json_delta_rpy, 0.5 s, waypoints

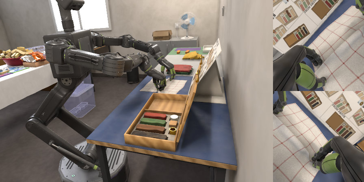R 528 0 16, 2 3 -100, 100 -2 2, 0, tips 15 38 125, 24 48 125, 6 52 126, -10 43 56, -22 42 51. L 582 196 15, 2 0 -100, -88 48 -2, 37, tips 14 -20 124, 24 -72 125, 6 -72 125, -10 -40 66, -21 -39 60. Base. Camera 563 -1076 446, -15 91 -37, 99 13 -9

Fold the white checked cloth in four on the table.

{"right": {"position": {"x": -0.1, "y": -0.7, "z": -2.8}, "rotation": {"roll": -0.1, "pitch": 0.1, "yaw": 0.0}, "thumb": {"thumb_x": 2.9, "thumb_y": 22.6, "thumb_z": -8.7}, "index": {"index_x": -3.2, "index_y": -7.9, "index_z": -3.2}, "middle": {"middle_x": -0.9, "middle_y": -10.0, "middle_z": -5.1}, "ring": {"ring_x": -0.1, "ring_y": 0.3, "ring_z": -0.3}, "little": {"little_x": 0.4, "little_y": 0.0, "little_z": 0.0}}, "left": {"position": {"x": -0.1, "y": -0.3, "z": -3.3}, "rotation": {"roll": -0.2, "pitch": -0.1, "yaw": 0.0}, "grip": 0.22, "thumb": {"thumb_x": 1.1, "thumb_y": -8.4, "thumb_z": 0.1}, "index": {"index_x": 0.0, "index_y": 9.4, "index_z": 0.0}, "middle": {"middle_x": 0.0, "middle_y": 7.5, "middle_z": 0.0}, "ring": {"ring_x": 0.0, "ring_y": 0.1, "ring_z": -0.1}, "little": {"little_x": 0.2, "little_y": 0.0, "little_z": 0.1}}, "base": {"forward": 0.1, "left": -0.2, "turn_left": 0.0}}
